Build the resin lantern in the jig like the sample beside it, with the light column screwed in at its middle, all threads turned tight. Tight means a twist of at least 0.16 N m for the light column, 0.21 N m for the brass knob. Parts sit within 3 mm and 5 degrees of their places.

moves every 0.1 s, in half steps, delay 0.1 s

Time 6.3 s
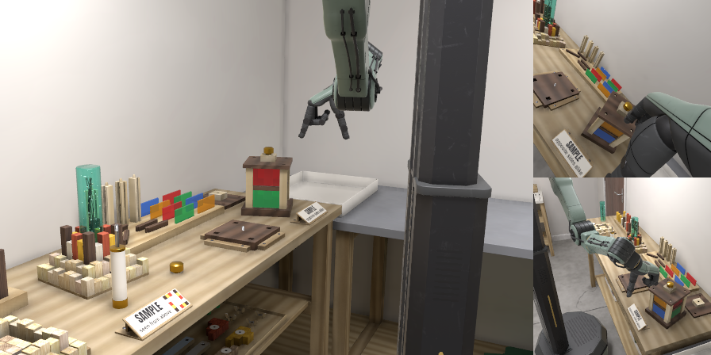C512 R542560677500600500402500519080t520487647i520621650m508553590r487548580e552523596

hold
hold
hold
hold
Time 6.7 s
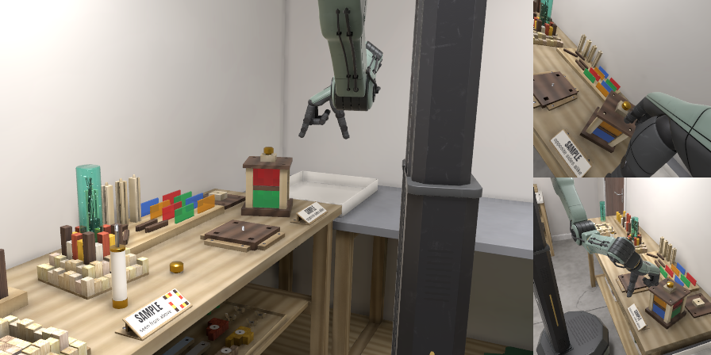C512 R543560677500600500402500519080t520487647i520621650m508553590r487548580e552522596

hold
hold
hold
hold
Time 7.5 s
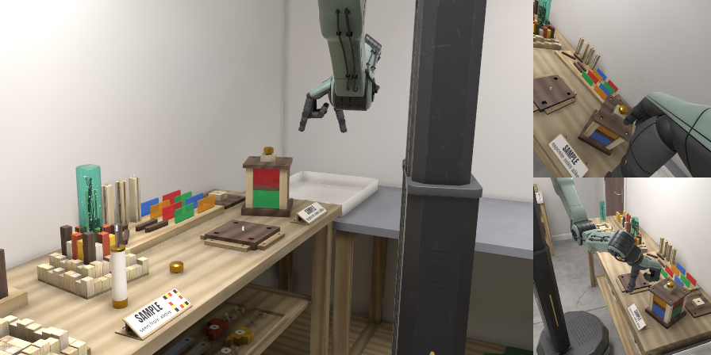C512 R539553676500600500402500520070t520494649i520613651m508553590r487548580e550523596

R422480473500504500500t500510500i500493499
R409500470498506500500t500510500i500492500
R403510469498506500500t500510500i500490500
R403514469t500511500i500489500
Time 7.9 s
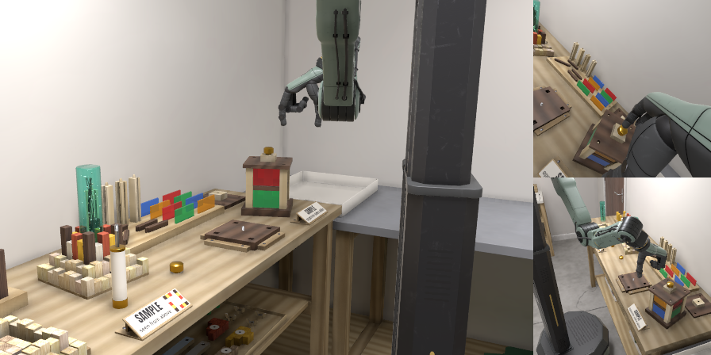C512 R519551670501600500403501524052t520507649i520603650m508553590r487548580e540531591

R404514467500504502500t500511500i500489500
R404514467500506502500t500511500i500489500
R405514468500506500500t500510500i500489500
R405514468498504500500t500509500i500494500
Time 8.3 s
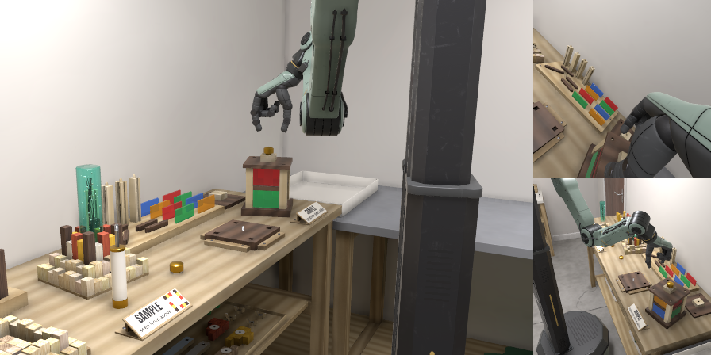C512 R498554663501600500404501528032t520520649i520589650m508553590r487548580e530538583

R403514469500504502500t500509500i500495500
R403514469500506502500t500501499i500496499r500500499
R405514468500506500500t501511498i502484497m500500497r500500497
R405512468500506502500t500501500i500498500m500500501r500500499
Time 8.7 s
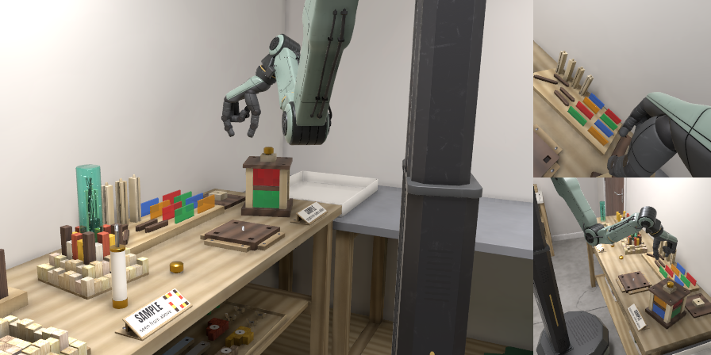C512 R476557656501600500405501532020t520527648i521581649m508552589r487548579e520542577

R404512467500506502500t499502501m500500501r500500501
R405514468t500507499i500496499m500500499r500501500
R405514468500504502500t499500500i499502500m500501500r500500501
R405514468500506502500t500499500m500500501
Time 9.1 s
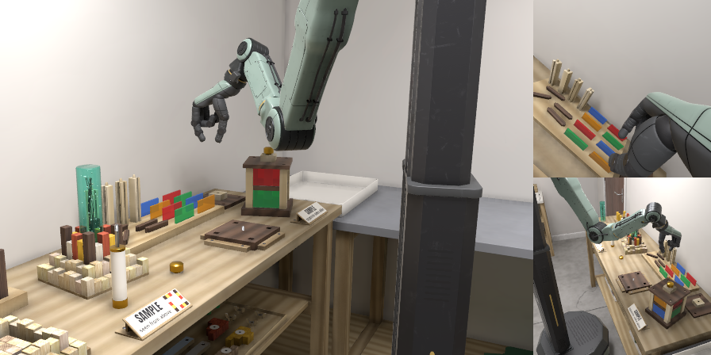C512 R454560648500600500406500535012t520534648i521577649m508553588r487549579e511544572

R405514468500506500500m500500501
R405512468500506500500
R405512468500506502500
R405514468
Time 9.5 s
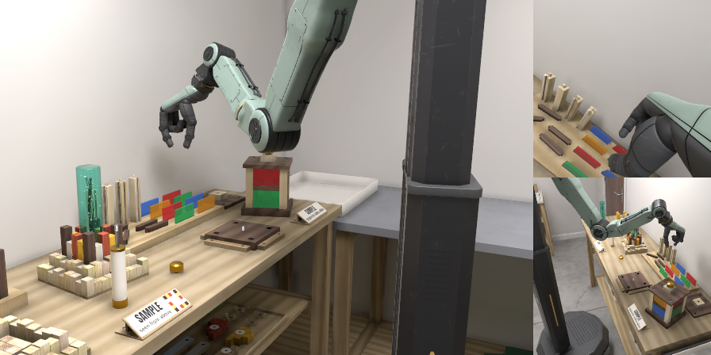C512 R433564641500600499408501540018t519530648i520582650m508553589r487548580e502544568

R407520468502504502500
R411528471502504502500
R424544474500504502500
R442558480500504502500
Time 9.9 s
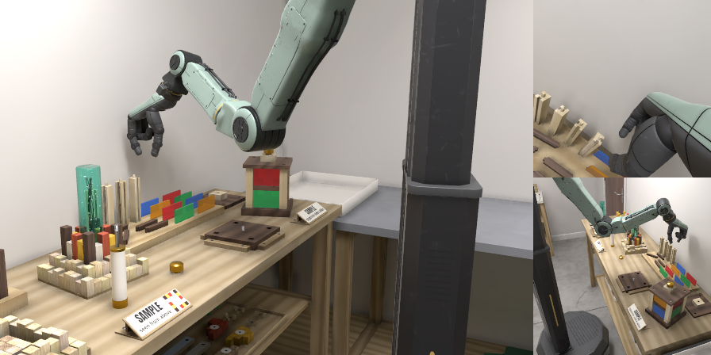C512 R413570634500600500409500543018t519530648i520582650m508553589r487548580e494542564

R467558489
R489548496500502502500
R500528500
hold
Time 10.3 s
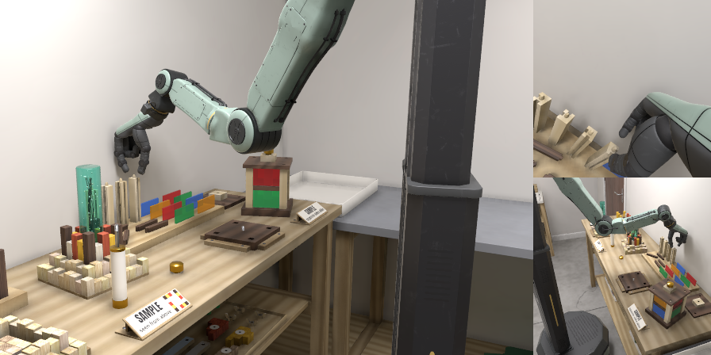C512 R408581633500600500410500544018t519530648i520582650m508553589r487548580e493543562

hold
R500512502
R500526502502502500500
R502528502
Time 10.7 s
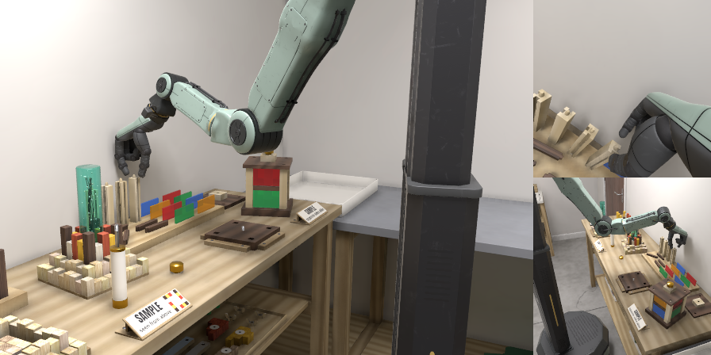C512 R408583633500600500410500544018t519530648i520582650m508553589r487548580e494544561

R500524500
R500522500
R500520500
R502514500
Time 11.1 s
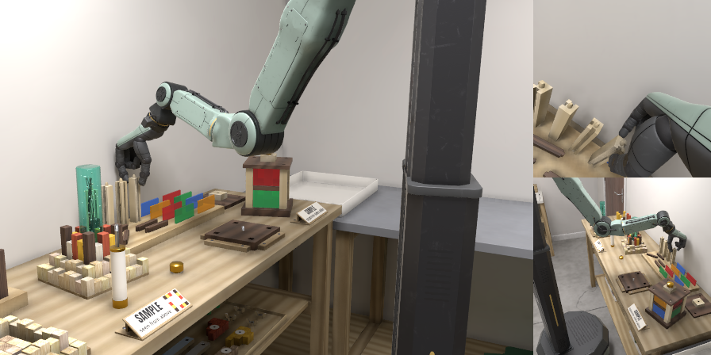C512 R408589633500600501411500545018t519530648i520582650m508553589r487548580e494544560

hold
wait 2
Rt500503500i500498500
Rt500505500i500496500
hold
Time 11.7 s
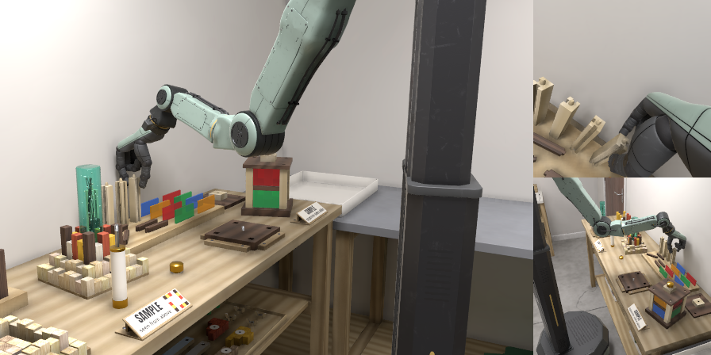C512 R409589633500600501411500545017t519531648i520581650m508553589r487548580e495545560

Rt500504500i500496500
Rt500503500i500496500
Rt500503500i500496500
Rt500503500i501496500
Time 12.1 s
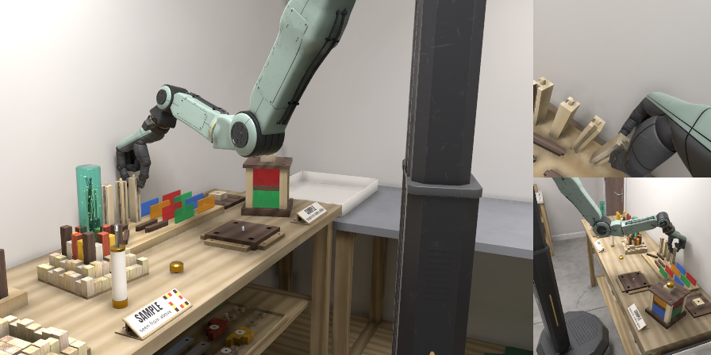C512 R409589633500600501411500545009t520536648i521577650m508552589r487548580e495545560

Rt500501500i501496500
Rt500503499i500497499r500500499
Rt501508498i501493498m500500497r500500497
Rt501513496i501489496m500500496r500500496
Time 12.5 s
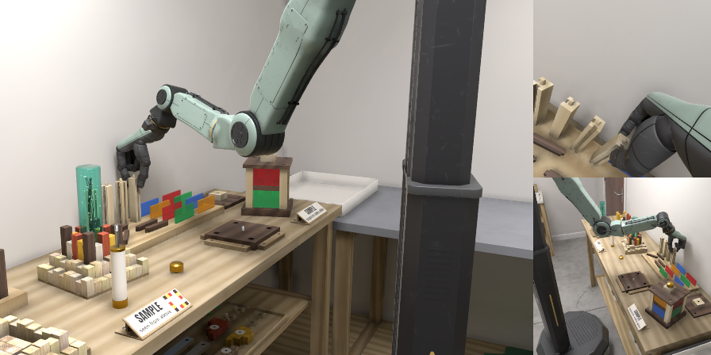C512 R409589633500600501411500545008t520537649i521575650m508552589r487548579e495545560

Rt501512497
R500490500t501512497i502489497m500500496r500500496
R500472500m500500496
R504452499m500500496r500500497
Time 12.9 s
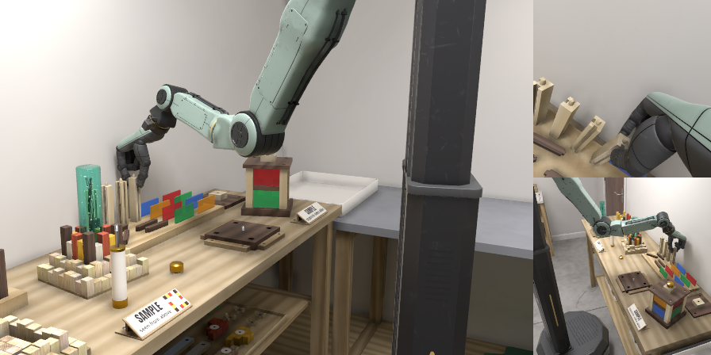C512 R409588633500600501411499545006t519538648i521574650m508553584r487548574e494544560

R513438495t502511497m500500496r500501497
R536436486498502500500
R564446473m500500496r500501497
R584462464500500500500
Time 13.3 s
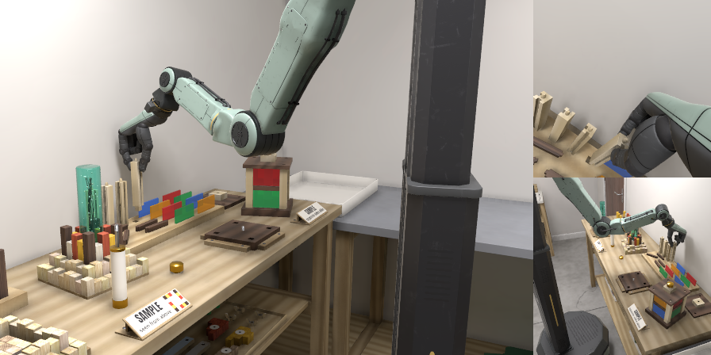C512 R414575631499600501411499546006t519539648i522574650m508553580r487549571e498547559

R595478460500500500500m500501497r500501497
R601490456498502500500
R603496458
R603496458r499502499
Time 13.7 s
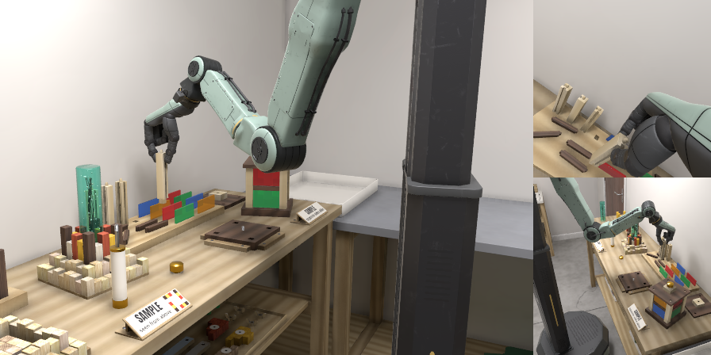C512 R436570623498600502412497547006t519539648i522574650m508554576r487550568e511554548

R601496458500500500500
R599504459500502500500
R596518462
R577536468
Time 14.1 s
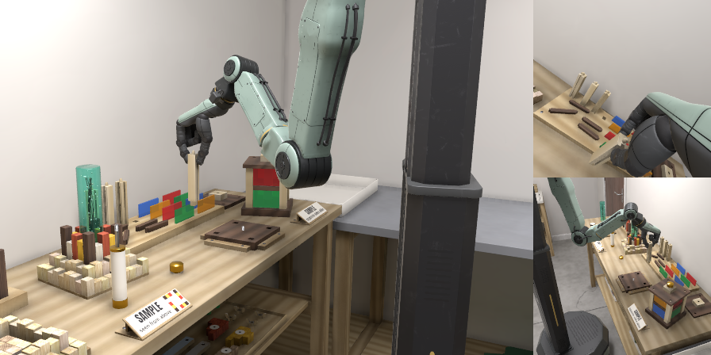C512 R458570614497600502412496548006t519539648i522574650m508554576r486552567e523559535

R550554478
R526560488
R509550496
R502530500500500500500
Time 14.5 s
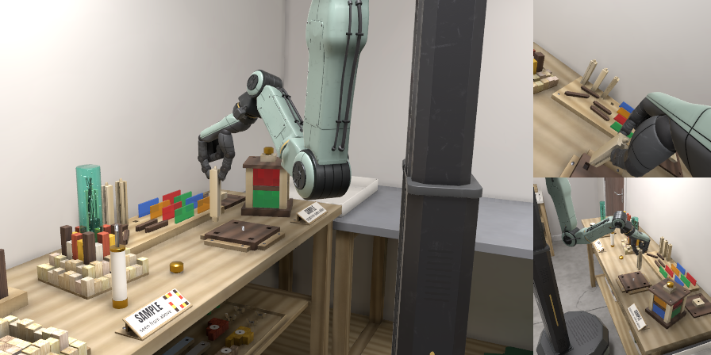C512 R468581610497600502412497547006t519539648i522574650m508554576r486552567e528560526

R500512500t503511497
hold
hold
hold
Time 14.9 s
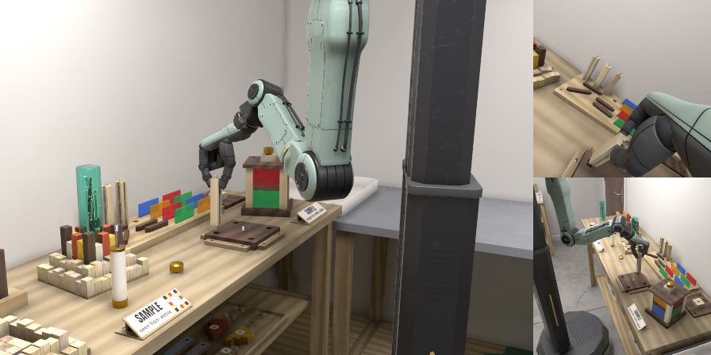C512 R468584610497600502412497548006t520538648i522574650m508554576r486552567e529561525

R500500500500502500500
R500502498500504500500
R500502498500504498500
R502502500500504498500
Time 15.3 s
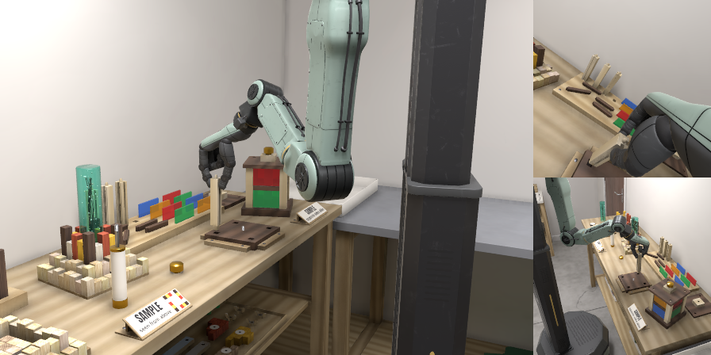C512 R468584609497600502413497549006t520538648i522574650m508554576r486552567e529561525

R500502500500504500500
R500502498500504500500
R500504500500504500500
R500506500
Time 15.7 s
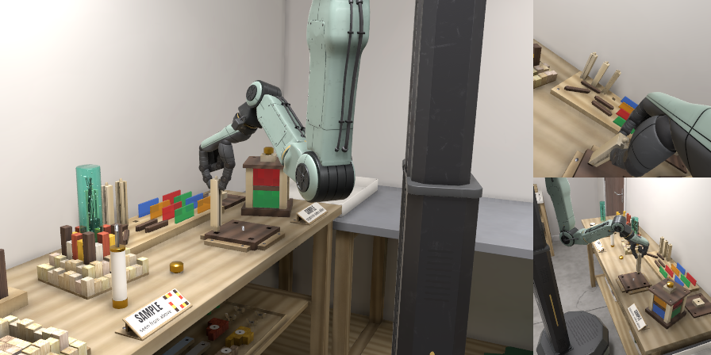C512 R468584609498600501415498552006t520538648i522574650m508554576r486552567e529561524

R500508500500502500500
R500510500
R500512500
R500510500
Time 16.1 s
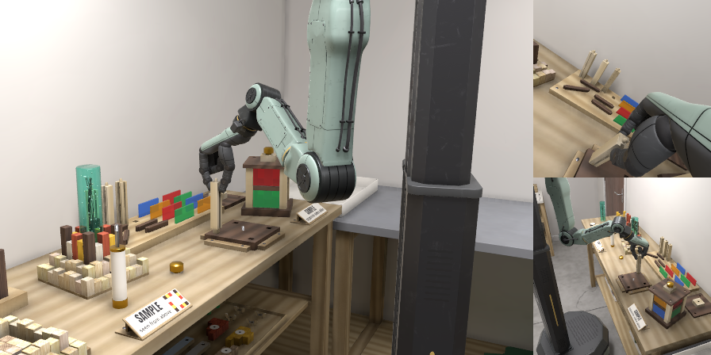C512 R468587609498600501415498553006t520538648i522574650m508554576r486552567e529561523

R500510500
R500512500
R500508500
R500502500
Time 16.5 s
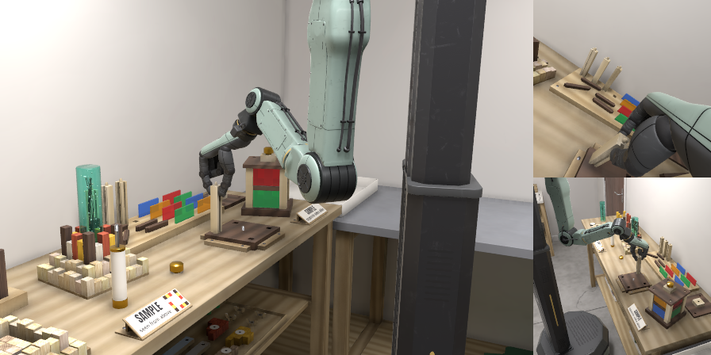C512 R468589609498600501415498553006t520538648i522574650m508554576r486552567e530561522

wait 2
R500500500t501506498i500494498
Rt500501500i500499500
Rt500499500i500501500
hold
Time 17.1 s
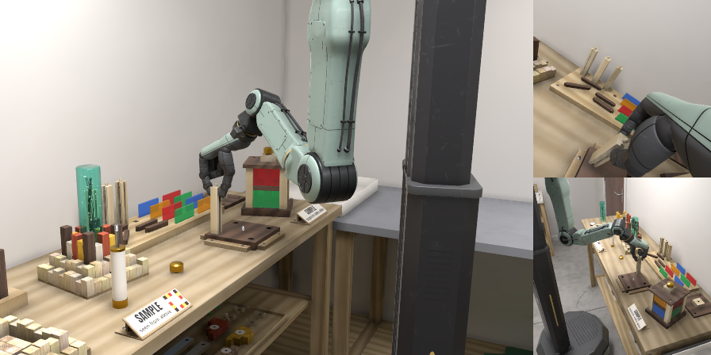C512 R468589609498600501415497553009t520537648i521576650m508554576r486552567e530561522

Rt500499500i500501500
Ri500501500
Rt500495500i499504500
Rt500494500i499506500m500498504r500498505
Rm500498509r501496508
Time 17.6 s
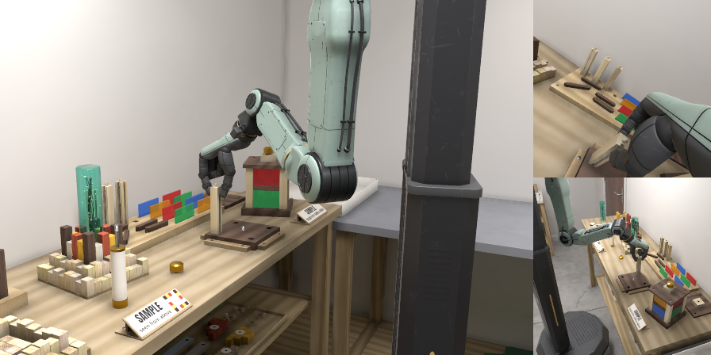C512 R468589609498600501415497553014t520533648i521579650m508553577r486552568e530561522

Rt500497500m500499510r501497509
Rm500500503r500499507
Rm500500503r500500505
Rm500500503
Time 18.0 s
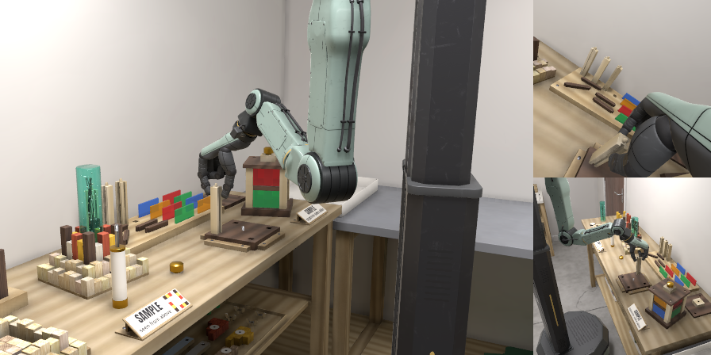C512 R468589609498600501415497553018t520530648i520582650m508552585r486549578e530561522

Rm500500503
Rm500500503
Rm500501502
hold
R500490500
R500468500
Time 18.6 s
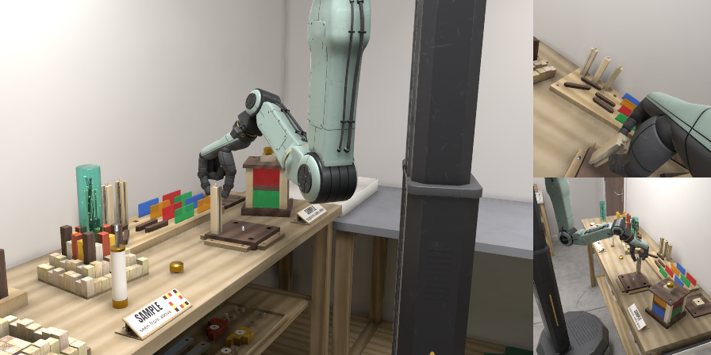C512 R468589609498600501415498553018t520530648i520582650m508552589r487548579e530561522

R498448500
R494436501
R480432503500498498500
R459440507
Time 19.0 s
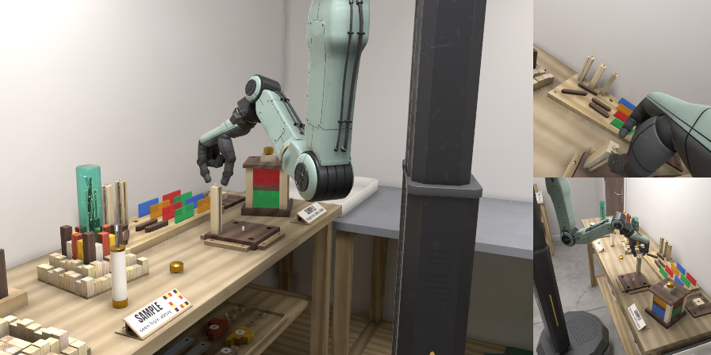C512 R467577610498600502415497553018t520530648i520582650m508552589r487548579e527560529

R433456513498496498500
R414476518
R402488518498496500500
R399496517500496500500
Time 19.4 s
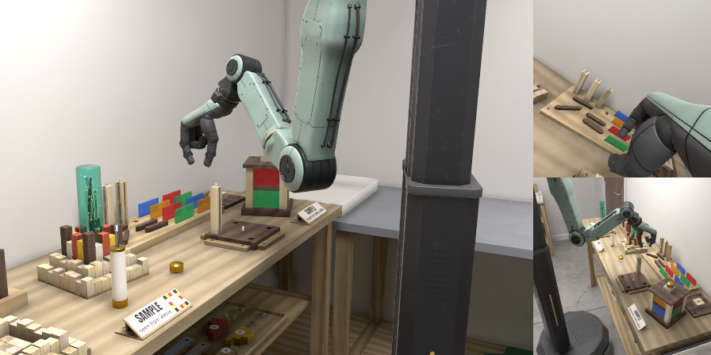C512 R451569613499600501414499551018t520530648i520582650m508552589r487548579e517557541

R399500517500496500500
R400502519500496502500
R400504519500496502500
R400504519500496502500
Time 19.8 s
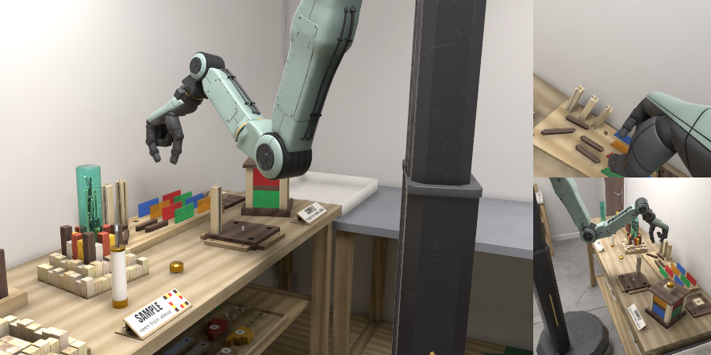C512 R428569616500600500412500548018t520530648i520582650m508552589r487548579e504552550

R404512518500496502500
R411526516
R427542513502498502500
R453560509502496502500
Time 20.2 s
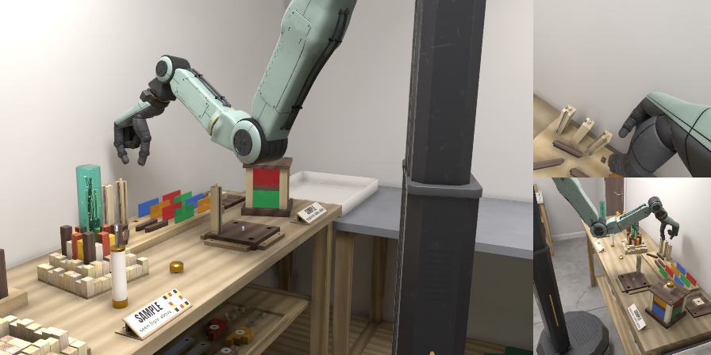C512 R407573620501600499411501546018t520530648i520582650m508552589r487548579e493546555

R477566505
R492554502
R502542500
R504534499
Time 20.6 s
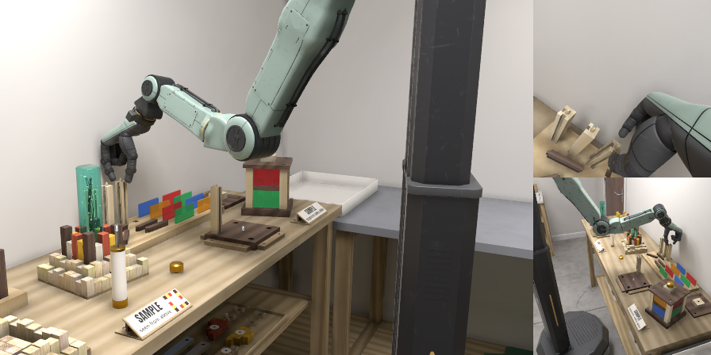C512 R402585621501600500410501544018t520530648i520582650m508552589r487548579e493546555

R502526502
hold
hold
hold
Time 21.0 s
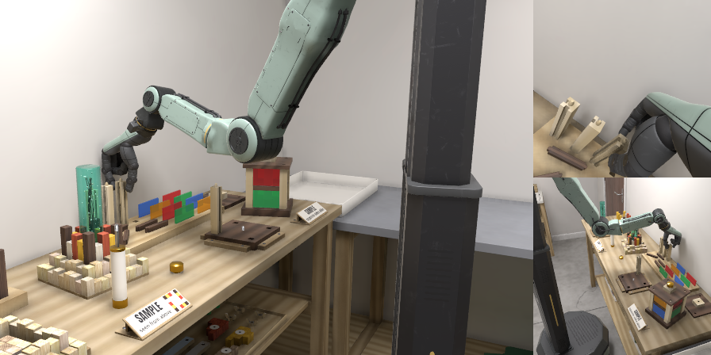C512 R402589621500600500410500544018t520530648i520582650m508552589r487548579e494547554

Rt500502500i500497500
Rt500504500i500495500
Ri500495500
Rt499504500i500495500
Rt500503500i501495500
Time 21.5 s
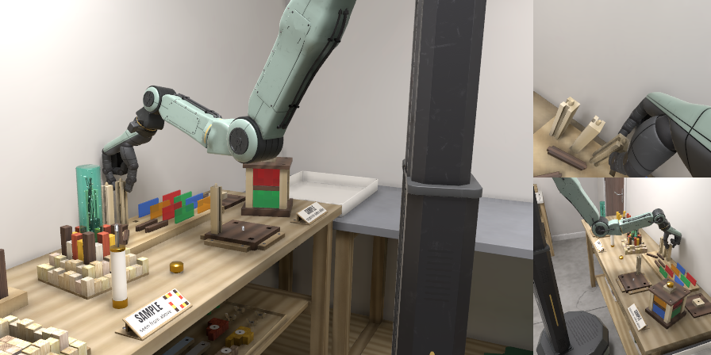C512 R402589621500600500410500544012t520534648i520578650m508552589r487548579e494547554

Rt500503500i501495500
Rt500504500i501494500
Rt500501500i500498499
Rt501506499i501494498m500500498r500500498
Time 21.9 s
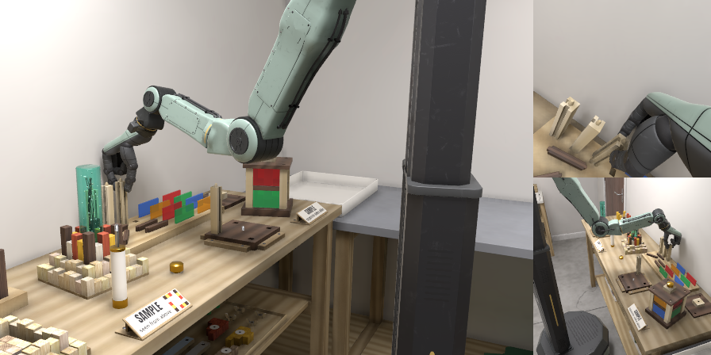C512 R402589621500600500410500544008t519536649i521573651m508552589r487548579e494547554

Rt501511497i501490496m500499496r500500496
R500492500t501513496i501488496
R500474498t501513496i502487496m500500496r500500496
R502454500500504500500m500500496r500500497
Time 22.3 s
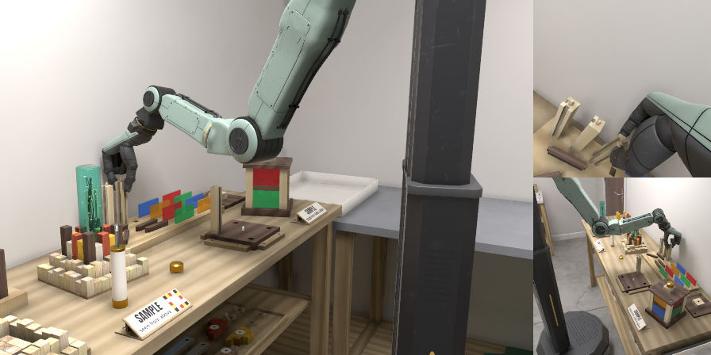C512 R403588621500600500410500544006t519537648i521572650m508552586r487548576e493547554

R506436501500514500500t502512497m500500496r500500497
R520424499500522500500m500500496r500501497
R543422498500528500500
R567436499500534500500m500500496r500501497
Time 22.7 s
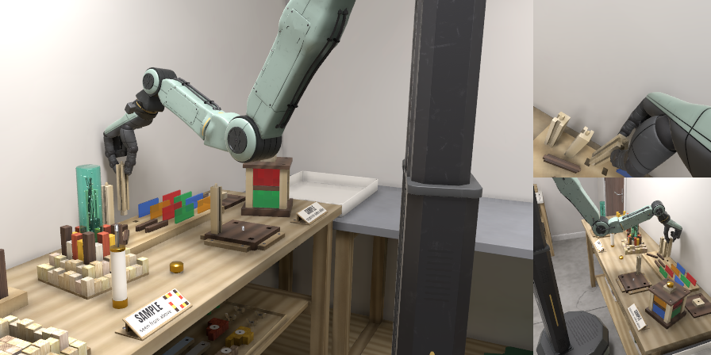C512 R406573621499600501417499555006t519537648i521572650m509552581r487549572e494547553

R586458499500536500500
R594478499500536498500m500501497r500501497
R596490499500538498500
R594496499500538498500
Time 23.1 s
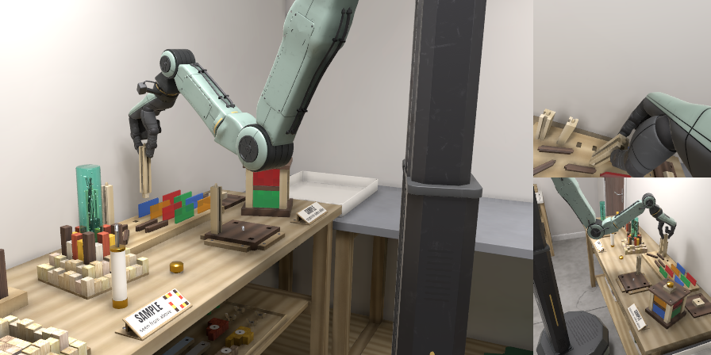C512 R425564621499600501435498576006t519537648i521572650m509553577r487550569e503552547

R590498500500538498500i501488497m500501499r500501499
R588498498500536498500
R590498498500536498500
R590498500500538498500
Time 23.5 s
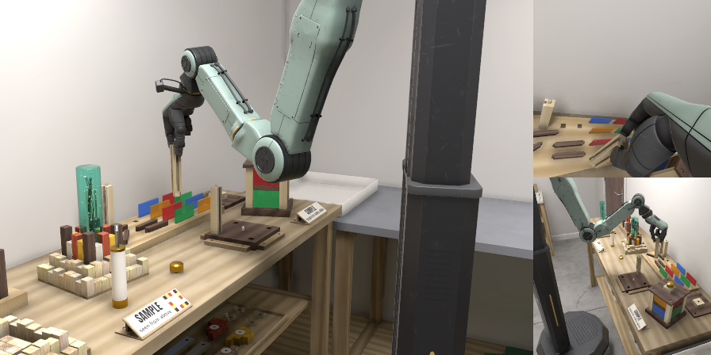C512 R445564621499600501459498591007t519537648i521572650m509554576r487551567e511556541

R588500500500538498500
R588500498500538498500
R588498498502538498500
R590498500502538498500
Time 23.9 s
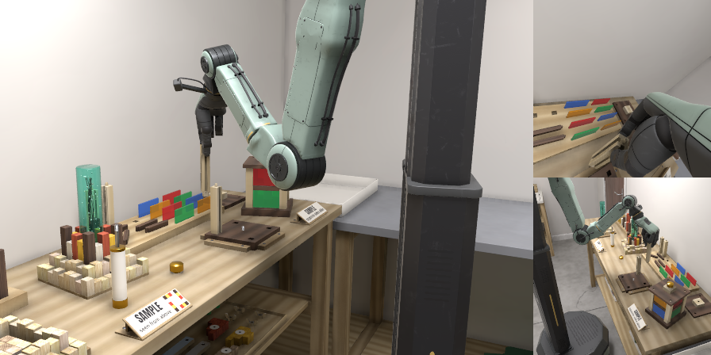C512 R465563620499600502487498599007t519537648i521572650m509554576r487551567e518558536

R592498499500538498500
R594500499500538498500
R598504500499538496500
R594518499499536496500
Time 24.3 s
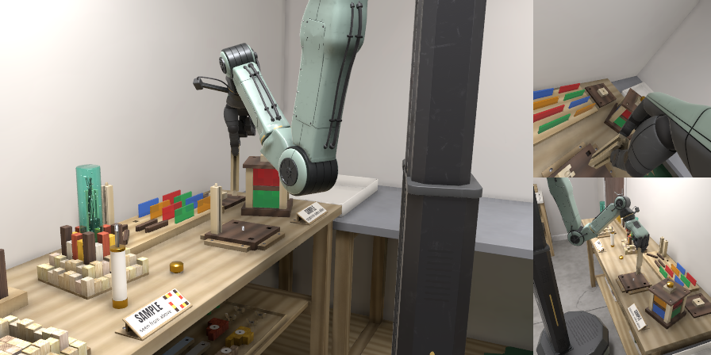C512 R485563620499600502516498599007t519537648i521572650m509554576r487551567e523560532

R582542498502534498500
R564562500502532498500
R539576499500528498500
R518574500500522498500
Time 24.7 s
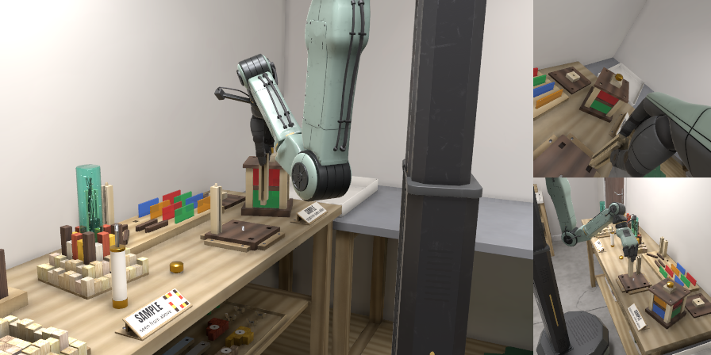C512 R501573620500600502541498591007t519537648i521572650m509554576r487551567e529561524

R506556501
R500534500502504498500
hold
hold
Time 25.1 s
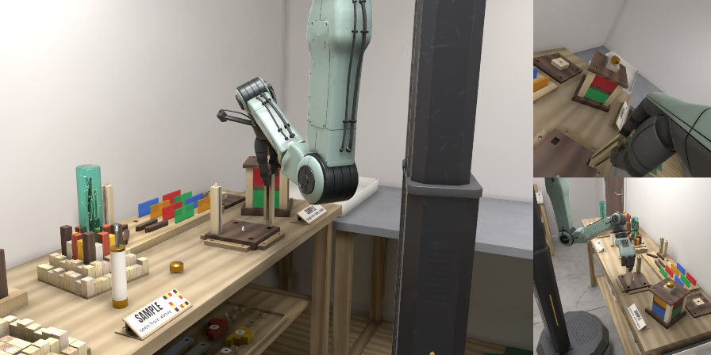C512 R503584620502600502548497588007t519537648i521572650m509554576r487551567e530561521

R500500500
Rt503512497i502488496
hold
R500500502500502502500
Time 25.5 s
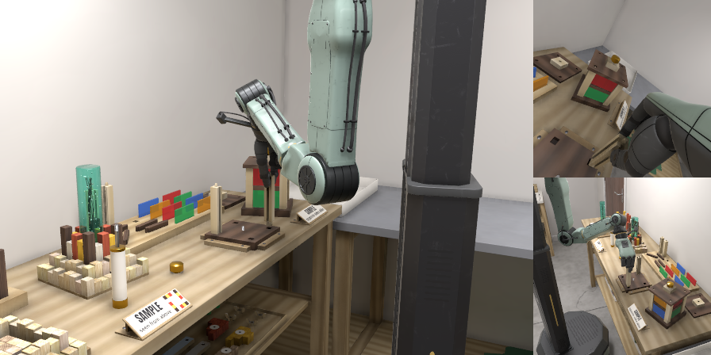C512 R503584620502600503548497588007t520537648i521572650m509554576r487551567e530561521

R500502502500504502500
R500502500500504500500
R500502500500504500500
hold
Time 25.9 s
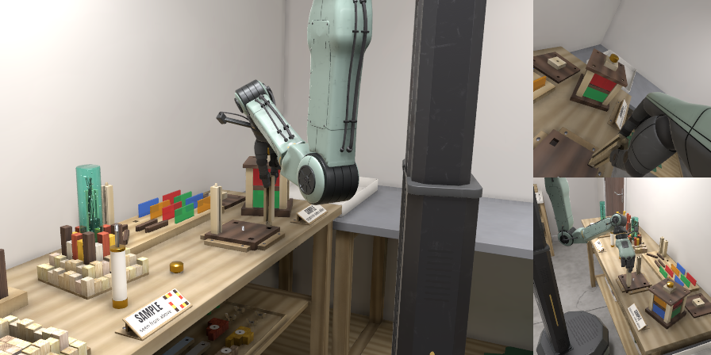C512 R503584621501600503550497586007t520537648i521572650m509554576r487551567e530561521

R500502500500504500500
R500506500
R500508500502502500500
R500510500
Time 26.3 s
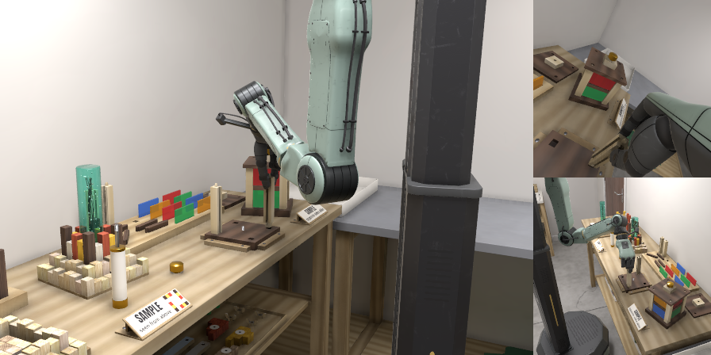C512 R503585621501600503552497585007t520537648i521572650m509554576r487551567e530561521

R500510500
R500510500
R500510500
R500510500
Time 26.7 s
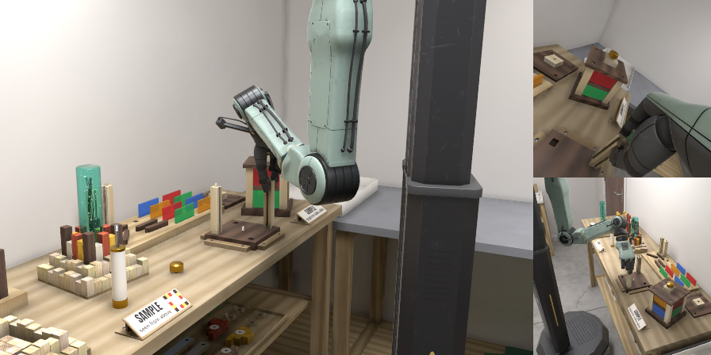C512 R503588621501600504552496585007t520537648i521572650m509554576r487551567e530561520

R500510500
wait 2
R500502500t502510497i502491497
Rt501504499i501496499
Rt500499500i499500500
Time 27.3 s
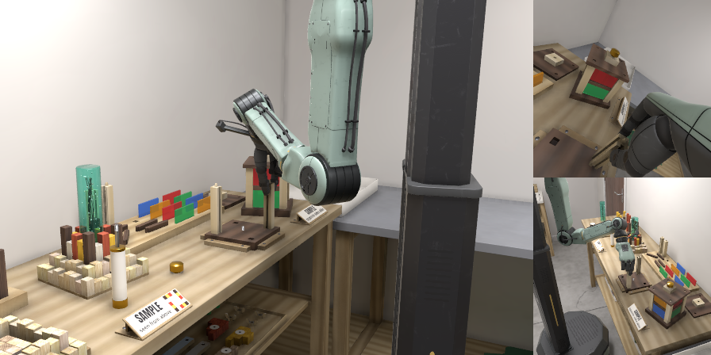C512 R503589621501600504552496585008t520536648i521573650m509554576r487551567e531561520

Ri499500500
Rt500499500i500501500
Rt500499500
Rt500497500i500503500
Rt500493500i499508499m500500502r500499503
Ri499509499m500501505r500499506
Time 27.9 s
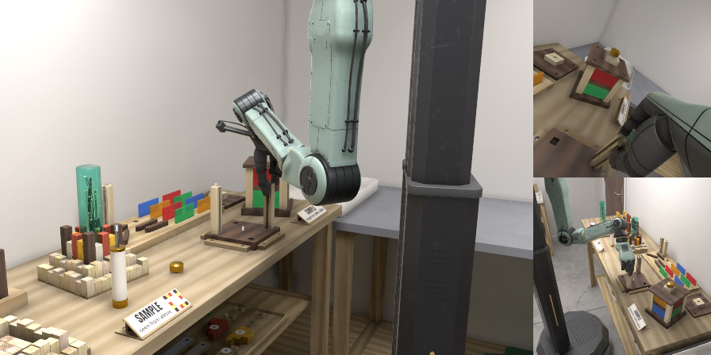C512 R503589621501600504552496585014t520532648i521577650m509554576r487551568e531561520

Rt500497500i499506500m500499505r500499506
Rm499500507r500499507
Rt500501500m499500507r500499506
Rm499501504r500499505
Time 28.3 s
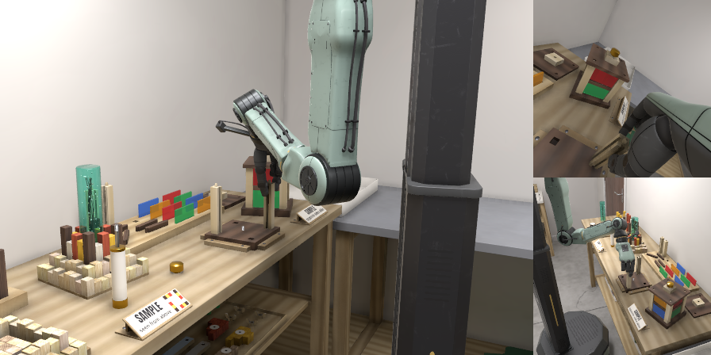C512 R503589621501600504552496585020t520529648i520583650m508554584r487549577e531561520

Rm500500503r500499503
Rm500500502
R500496500
R500478500m500500502
R500456500
